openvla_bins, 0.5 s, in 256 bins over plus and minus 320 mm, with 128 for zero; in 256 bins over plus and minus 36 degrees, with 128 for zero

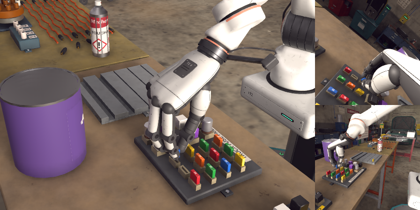R 39 85 795, -7 87 49, -84 21 -50, 1, tips 21 56 176, 33 78 178, 9 78 177, -15 61 79, -31 59 72. Base. Camera 532, 2 -85 -52

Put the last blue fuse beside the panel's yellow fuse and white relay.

128 130 129 128 128 128 0 128 128 128 128 128 128 128 128 128 128 128 128 128 128 128 128 128 128
